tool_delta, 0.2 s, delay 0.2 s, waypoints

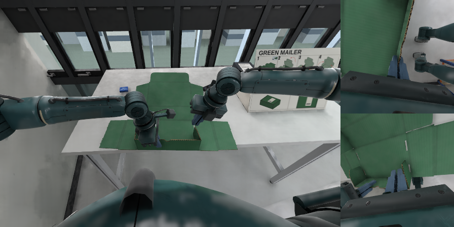R 100 406 344, -28 95 12, 96 28 1, 4. L -46 462 282, 24 97 0, -2 0 -100, 3. Base. Head -10 46. Camera 515, 0 72 69, 100 0 0

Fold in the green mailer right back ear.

R561569491521517499529 L500500501500499500497 B500500500
